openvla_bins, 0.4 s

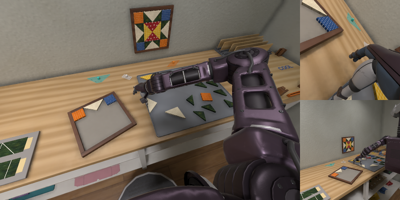R -50 -13 626, -5 58 82, -69 -61 39, 81, tips 13 -8 104, 20 87 105, 5 87 105, -8 34 55, -18 33 50. Base. Head -17 52. Camera 518, 0 -62 -78

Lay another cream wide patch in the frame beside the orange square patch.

130 129 133 129 127 129 255 128 128 128 128 128 128 128 128 128 128 128 128 128 128 128 128 128 128 128 128
